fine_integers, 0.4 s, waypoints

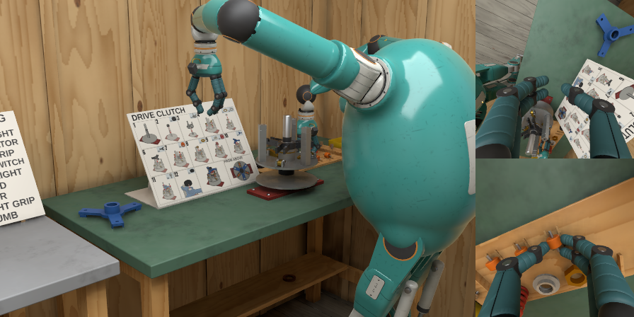R 506 -268 31, -1 -1 -100, 45 90 -1, 14, tips 0 -16 144, 12 16 146, -12 15 146. L 401 349 314, 1 -1 -100, 97 24 1, 19, tips 0 19 145, 12 -17 147, -12 -17 147. Base. Camera -708 1471 604, 64 -72 -26, -75 -66 -1
50618,-26779,3052,-7171,-30539,178,1432,0,-1601,14446,1152,1600,14585,-1151,1482,14584,40138,34911,31408,19324,24642,10,1877,0,1855,14503,1151,-1719,14662,-1152,-1745,14663,0,0,0

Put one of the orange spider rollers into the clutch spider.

52606,-24398,6720,-6002,-30728,-67,28,0,-774,14130,1152,789,14383,-1152,1037,14443,40097,34896,31432,19323,24639,16,1899,0,1863,14500,1152,-1730,14657,-1151,-1777,14673,-8,9,0
